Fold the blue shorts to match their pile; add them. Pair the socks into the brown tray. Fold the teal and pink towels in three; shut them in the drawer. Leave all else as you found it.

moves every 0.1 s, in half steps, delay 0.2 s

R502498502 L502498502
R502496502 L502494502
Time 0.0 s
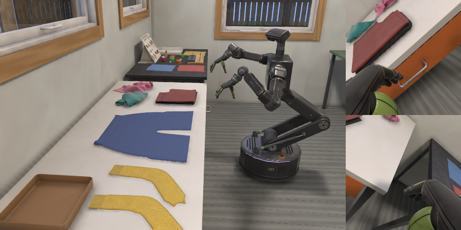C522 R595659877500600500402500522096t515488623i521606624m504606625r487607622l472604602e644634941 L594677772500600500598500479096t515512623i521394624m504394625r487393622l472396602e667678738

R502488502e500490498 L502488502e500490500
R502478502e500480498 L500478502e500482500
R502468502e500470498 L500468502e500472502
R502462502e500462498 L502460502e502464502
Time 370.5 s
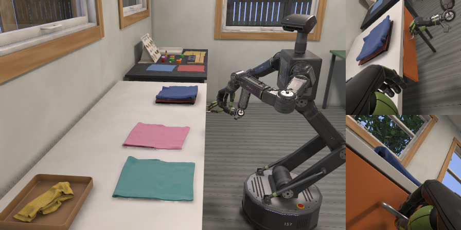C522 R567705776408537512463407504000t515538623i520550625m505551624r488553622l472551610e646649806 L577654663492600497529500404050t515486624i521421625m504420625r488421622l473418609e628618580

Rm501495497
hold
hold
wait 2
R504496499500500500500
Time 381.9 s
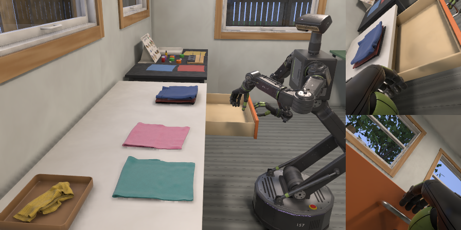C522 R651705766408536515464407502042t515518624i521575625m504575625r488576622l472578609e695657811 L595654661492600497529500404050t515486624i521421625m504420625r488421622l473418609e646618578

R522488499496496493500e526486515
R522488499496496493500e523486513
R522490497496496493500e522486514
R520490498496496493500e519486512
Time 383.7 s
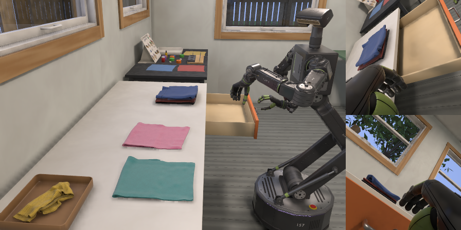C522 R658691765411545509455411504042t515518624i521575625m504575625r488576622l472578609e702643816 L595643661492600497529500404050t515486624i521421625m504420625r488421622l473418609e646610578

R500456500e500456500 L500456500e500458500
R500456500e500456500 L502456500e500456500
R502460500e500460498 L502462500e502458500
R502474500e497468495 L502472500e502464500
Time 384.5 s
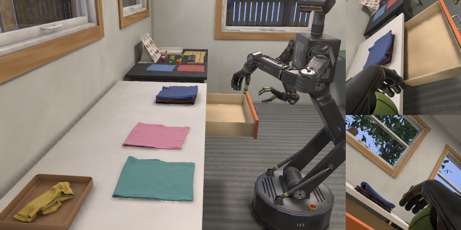C522 R658678765411545509455411504042t515518624i521575625m504575625r488576622l472578609e702627815 L595630661492600497529500404050t515486624i521421625m504420625r488421622l473418609e646593578

hold
R472474494499496488500t500493500i500507500m500508500r500507500l500507500e509470521 L500504510500486500500t500507500i500493500m500493500r500492500l500493500
R442452489499494478500t500486500i500514500m500514500r500514500l500514499e506446536 L501512520500474500500t500510500i500490500m500490500r500490500l500491499
R429444487499494476500 L501516524500470500500l500493499
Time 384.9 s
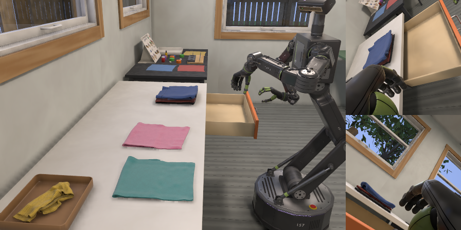C522 R657677765412546509454411504043t515518624i521576625m504575625r488576622l472578609e702627815 L595630661492600497530500405051t515486624i521420625m504420625r488420622l473418609e646594578

R429446487499494476500 L501516524500470500500
R430454483500494473500 L501516522500472502500
R431464477502494471500 L502516520500476502500
R431470475502496471500 L502518520500476500500
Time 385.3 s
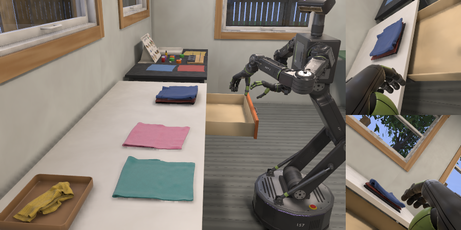C522 R642667762422562505438422503070t515504624i521589625m504589625r488590622l472592608e701615822 L595634666493600496551500414070t515495624i521411625m504411625r488411622l472409608e644596580

R433470474500496471500 L501518520500476500500
R432470472500494471500e455482502 L501518520500478500500
R431470475500494471500e446482498 L502518520500478500500
R431472475499496469500 L502518520498478500500
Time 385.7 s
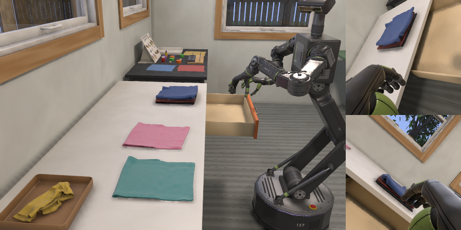C522 R627662756438578503422438500070t515504624i521589625m504589625r488590622l472592608e696610824 L595638670494600495566500425070t515496624i521411625m504411625r488411622l473409609e641599583

R437472473499496469500 L502516520498478502500
R451474472502494471500 L502514518500478502500
R469478474504496470500 L504514516502480500500
R476480475504496470500 L504514516502480500500
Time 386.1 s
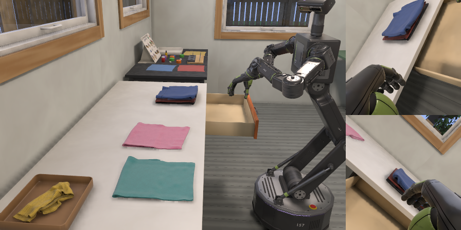C522 R613656751457590501410457496070t515504624i521589625m504589625r488590622l472592608e683607823 L595642675494600493578500437070t515496624i521411625m504411625r488411622l473409609e637603589

R475480473504496470500 L502512516500480500500
R475480473504496470500e437474477 L502512516500480500500
R474480475502496471500e438468473 L501512514500480500500
R474480475502496471500e442470470 L501512514500480500500
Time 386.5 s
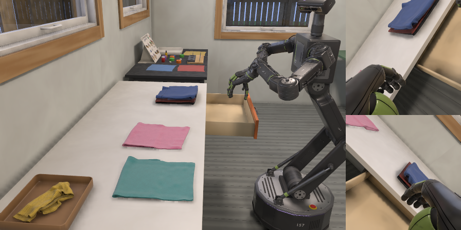C522 R607653745478598503403478492070t515504624i521589625m504589625r488590622l472592608e671604819 L595646678496600493587500450070t515496624i521411625m504411625r488411622l473409609e634608594

R478480474502496473500e448480469 L501512514500482500500
R488486482502498481500 L502506510500488500500
hold
R502498500500500500500
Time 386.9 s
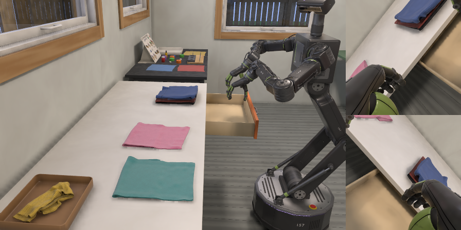C522 R602649740498600505401499488070t515504624i521589625m504589625r488590622l472592608e658598813 L595649681497600493593500463070t515496624i521411625m504411625r488411622l473409609e632612600

R504498501
hold
B501502500
B503507500
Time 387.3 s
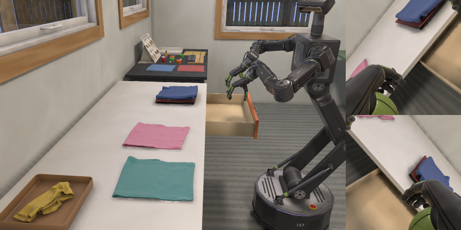C522 R603649739500600505401500488070t515504624i521589625m504589625r488590622l472592608e657597812 L595649682497600493593500463070t515496624i521411625m504411625r488411622l473409609e631612601

B505512500
B508517500
B510522500
R499498496 B512527500
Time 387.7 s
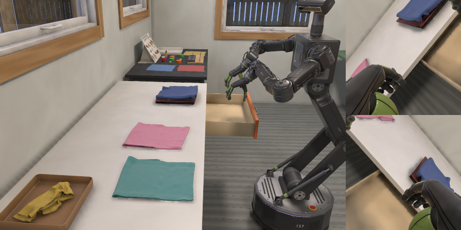C522 R601649737500600505401500488070t515504624i521589625m504589625r488590622l472592608e655597809 L593649679497600493593500463070t515496624i521411625m504411625r488411622l473409609e630612598

B514531500
B516535500
B518539499
B519543499
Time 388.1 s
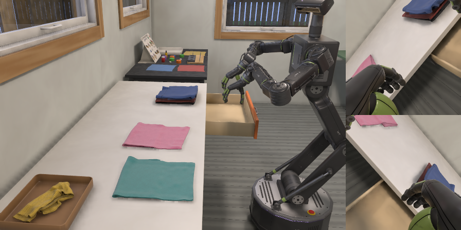C522 R593649725500600505401500488070t515504624i521589625m504589625r488590622l472592608e649597799 L586649667497600493593500463070t515496624i521411625m504411625r488411622l473409609e623612587

B521547500
B523551500
B525554500
B526556500
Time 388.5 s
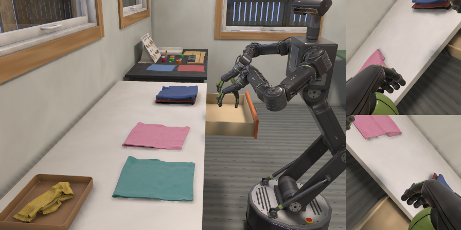C522 R582649707500600505401500488070t515504624i521589625m504589625r488590622l472592608e638597781 L575649649497600493593500463070t515496624i521411625m504411625r488411622l473409609e612612570

B526559499
B527561499
B529563500
B529565500
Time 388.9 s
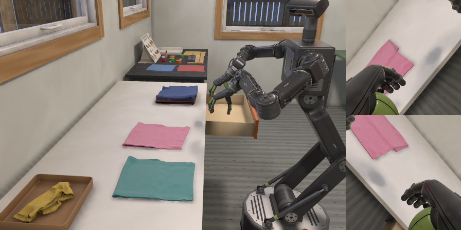C522 R568649683500600505401500489070t515504624i521589625m504589625r488590622l472592608e624597758 L560649626497600493593500463070t515496624i521411625m504411625r488411622l473409609e598612547

B530566499
B530567499
B530567500
B531567500
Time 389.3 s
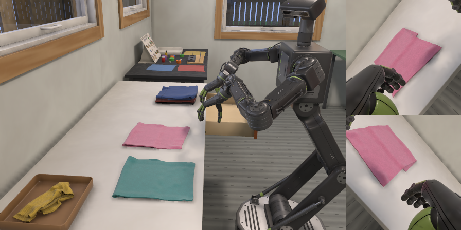C522 R551649657500600505401500489070t515504624i521589625m504589625r488590622l472592608e608597732 L543649599497600493593500463070t515496624i521411625m504411625r488411622l473409609e582612521

B531567500
B530566499
B529565499
B528563500
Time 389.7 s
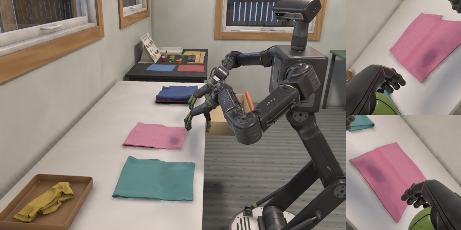C522 R534649629500600505401500489070t515504624i521589625m504589625r488590622l472592608e591597705 L526649571497600493593500463070t515496624i521411625m504411625r488411622l473409609e564612494

B528563500
B527560499
B526557499
B525555500
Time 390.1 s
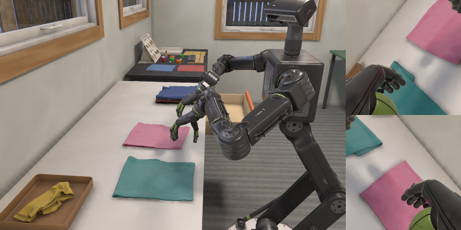C522 R518649603500600505401500489070t515504624i521589625m504589625r488590622l472592608e575597678 L510649545497600493593500463070t515496624i521411625m504411625r488411622l473409609e548612467

B524552500
B522548500
B520545500
B518541500
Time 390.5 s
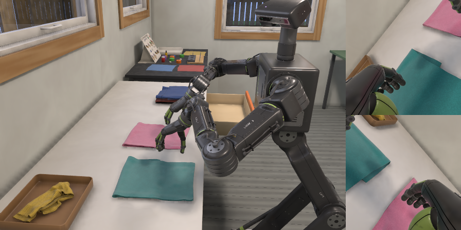C522 R504649581500600505401500489070t515504624i521589625m504589625r488590622l472592608e561597656 L496649523497600493593500463070t515496624i521411625m504411625r488411622l473409609e534612445

B517537499
B515533499
B513528500
B511524500
